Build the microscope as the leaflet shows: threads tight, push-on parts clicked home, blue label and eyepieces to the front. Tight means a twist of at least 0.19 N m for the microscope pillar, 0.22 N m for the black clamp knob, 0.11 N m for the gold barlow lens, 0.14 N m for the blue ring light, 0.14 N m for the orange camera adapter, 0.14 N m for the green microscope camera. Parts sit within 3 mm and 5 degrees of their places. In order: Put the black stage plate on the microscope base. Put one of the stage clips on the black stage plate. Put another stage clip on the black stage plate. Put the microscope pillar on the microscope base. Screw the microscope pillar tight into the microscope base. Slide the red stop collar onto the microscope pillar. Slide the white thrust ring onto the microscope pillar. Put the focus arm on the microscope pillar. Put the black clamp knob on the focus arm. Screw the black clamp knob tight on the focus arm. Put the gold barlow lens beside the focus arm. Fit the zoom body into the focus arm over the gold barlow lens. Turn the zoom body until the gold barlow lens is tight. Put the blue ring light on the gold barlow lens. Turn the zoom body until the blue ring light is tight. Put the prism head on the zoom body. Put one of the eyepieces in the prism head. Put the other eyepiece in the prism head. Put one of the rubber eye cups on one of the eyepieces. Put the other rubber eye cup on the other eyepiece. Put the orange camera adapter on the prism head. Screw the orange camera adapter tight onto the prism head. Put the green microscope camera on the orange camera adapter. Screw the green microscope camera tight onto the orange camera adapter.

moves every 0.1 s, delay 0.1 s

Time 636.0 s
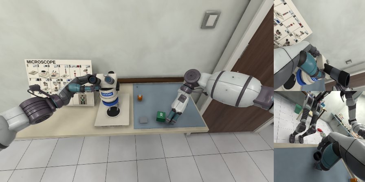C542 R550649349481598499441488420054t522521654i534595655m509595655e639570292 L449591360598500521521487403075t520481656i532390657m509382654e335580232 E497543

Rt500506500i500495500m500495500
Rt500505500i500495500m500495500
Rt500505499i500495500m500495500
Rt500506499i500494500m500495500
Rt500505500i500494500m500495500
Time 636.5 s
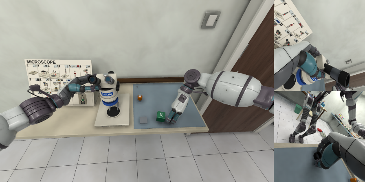C542 R550649349481598499441488420036t522530654i534586655m509587655e639570292 L449591360598500521521487403075t520481656i532390657m509382654e335580232 E497543

Ri500494500m500495500
Rt500498500i500499500m500494500
Rm500494500
R500500500t500506499i500496499m500499499
R500499500t501514497i499493498m500498498
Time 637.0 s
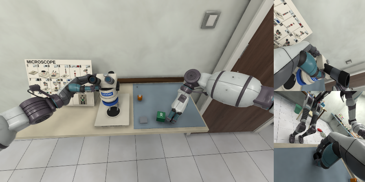C542 R550649349481598499441488420030t522531654i534582655m509580655e639570292 L449591360598500521521487403075t520481656i532390657m509382654e335580232 E497543

R500496501
R500492501t501513497i499493498m500496498
R500487500i499492498m500495498
R500483500t501513497
R500481501
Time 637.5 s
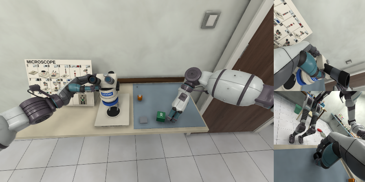C542 R550645349481598499441488420026t521534653i534581655m509580654e639569291 L449591360598500521521487403075t520481656i532390657m509382654e335580232 E497543

R500482501
R500488501
hold
R500500500
hold
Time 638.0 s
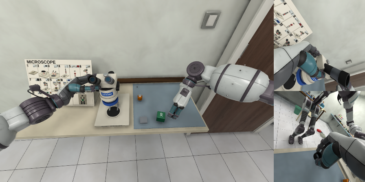C542 R550637349481598499441488420026t521534653i534581655m509580654e640567291 L449591360598500521521487403075t520481656i533390657m509382654e335580232 E497543

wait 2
R505504505t503513497e499497502
R510507509
R512508510
R512509510500500499500t502514497
R511508510i499491498
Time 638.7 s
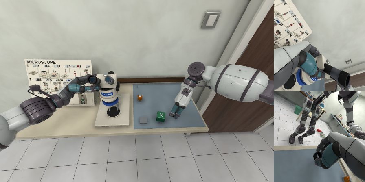C542 R553640352481598499441488420026t522534653i534581655m509580654e640567291 L449591360598500521521487403075t520481656i533390657m509382654e335580232 E497543

R511508509m499495498
R509510508t502514497
R507511506
R504512504t502514496i498489497
R501512502
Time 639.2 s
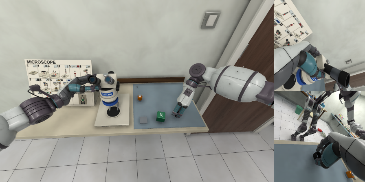C542 R558645356482598499441488420024t522535653i535582655m508578653e639569292 L449591360598500521521487403075t520481656i533390657m509382654e335580232 E497543

R500509501t502515496
R500505501
R500503500i498488497
R500504500t502515496
Rt502516496
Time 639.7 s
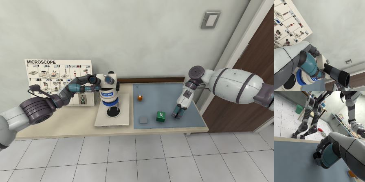C542 R559648357482598499441488420024t522535653i535582655m508578653e638570293 L449591360598500521521487403075t520481656i533390657m509382654e335580232 E497543

hold
hold
Rt501508498i499494498m500498500
Rt500499500i500499500m500499500
Ri500501500m500501500
hold
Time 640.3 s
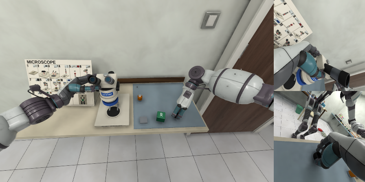C542 R559648357482598499441488420026t522533653i535582655m508578652e638570293 L449591360598500521521487403075t520481656i533390657m509382654e335580233 E497543

Rt500500499i500501500m500502501
Rt500499500i500501500m500503501
Rt500496500i500505500m500507501
Rt500491500i499509499m500512501
Rt500489500i499510499m501513501
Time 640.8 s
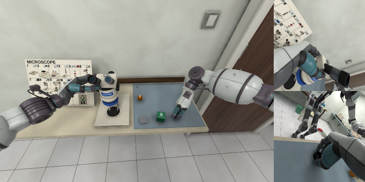C542 R559649357482598499441488420034t521530653i535586655m508584653e638571292 L449591360598500521521487403075t520481656i533390657m509382654e335580232 E497543

Rt500493501m501508501
Rt500497500
hold
R500501501500501498500e500495502
R499501501500502495500i500499500
R499501500500503493500
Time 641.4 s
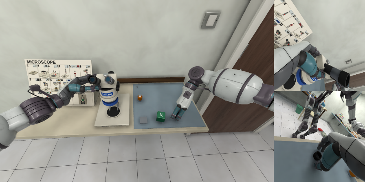C542 R559649357483599499440489421052t521522653i534595654m509594654e638570293 L449591360598500521521487403075t520481656i533390657m509382654e335580232 E497543

R499500500500504492500
R499500500500505492500
R498501500500504493500
R499501500500503495500
R500501500500502497500
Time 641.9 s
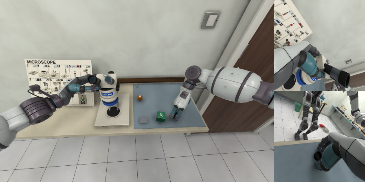C542 R559649357497600500434498425052t521522653i534594654m509594654e637568294 L449591360598500521521487403075t520481656i533390657m509382654e335580232 E497543

hold
hold
R500500501
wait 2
R499502500
R499503500
hold
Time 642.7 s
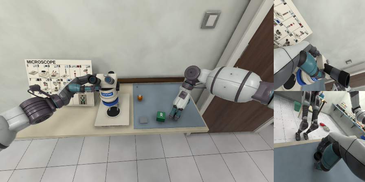C542 R559650357500600500432500426052t521522653i534594654m509594654e637568294 L449591360598500521521487403075t520481656i533390657m509382654e335580232 E497543

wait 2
Rt500503500i500497500m500497500
Rt500505500i500495500m500495500
Rm500495500
Rt500504500i500496500m500495500
Rt500503500i500496500m500495500
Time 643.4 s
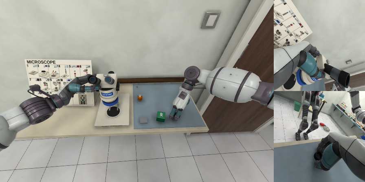C542 R559650356500600500432500426043t522525653i534590654m509589654e637568294 L449591360598500521521487403075t520481656i533390657m509382654e335580232 E497543

Rt500503500i500496500m500495500
Rt500503500i500496500m500495500
Rt500503500i500496500m500495500
Rt500504500i500496500m500495500
Rt500504500i500496500m500495500
